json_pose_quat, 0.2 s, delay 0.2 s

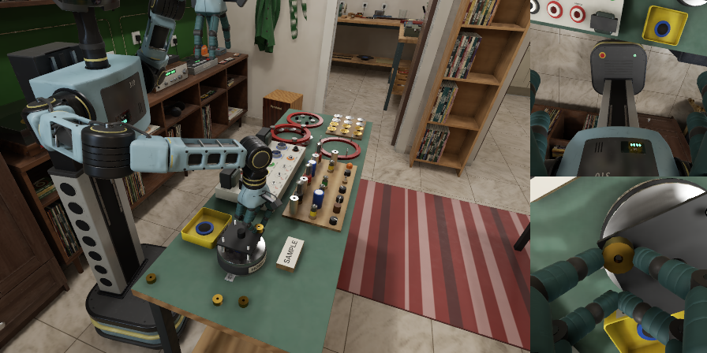R 568 -197 103, 0 0 -100, -56 -83 0, 17, tips 19 -17 129, 19 17 130, -19 5 126, -19 -6 126. L 412 0 510, 0 0 -100, 0 -100 0, 112, tips 19 66 131, 19 -66 131, -19 -66 131, -19 66 131. Base. Camera 702 -811 680, -14 82 -56, 98 19 3
{"right": {"position": [0.568, -0.197, 0.103], "rotation": [0.001, 0.956, -0.293, 0.003], "gripper": 0.017, "thumb": [0.019, -0.017, 0.129], "index": [0.019, 0.017, 0.130], "middle": [-0.019, 0.005, 0.126], "ring": [-0.019, -0.006, 0.126]}, "left": {"position": [0.412, 0.000, 0.510], "rotation": [0.001, -1.000, 0.000, 0.000], "gripper": 0.112, "thumb": [0.019, 0.066, 0.131], "index": [0.019, -0.066, 0.131], "middle": [-0.019, -0.066, 0.131], "ring": [-0.019, 0.066, 0.131]}, "base": [0.000, 0.000, 0.000]}

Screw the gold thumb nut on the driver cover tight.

{"right": {"position": [0.574, -0.192, 0.104], "rotation": [0.002, 0.870, -0.493, 0.001], "gripper": 0.002, "thumb": [0.019, 0.005, 0.120], "index": [0.019, -0.016, 0.112], "middle": [-0.019, -0.017, 0.112], "ring": [-0.019, 0.016, 0.113]}}
